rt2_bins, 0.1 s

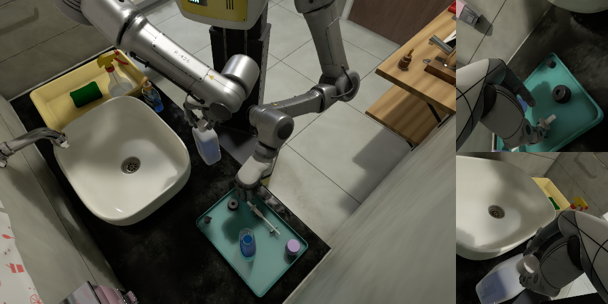R 432 83 229, -1 -1 -100, -4 -100 1, 21, tips 15 31 134, 25 68 135, 7 67 136, -11 47 60. L 529 265 78, 20 19 -96, -89 45 -10, 20, tips 14 -23 134, 17 -73 136, 6 -46 80, -11 -43 72. Base. Camera 844 350 856, -47 -22 -85, -36 93 -4

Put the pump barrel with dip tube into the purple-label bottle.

0 128 128 117 128 128 128 241 128 128 128 129 129 129 128 128 128 128 128 128 128 128 128 128 128 128 221 128 127 128 128 130 128 128 128 128 128 128 128 128 128 128
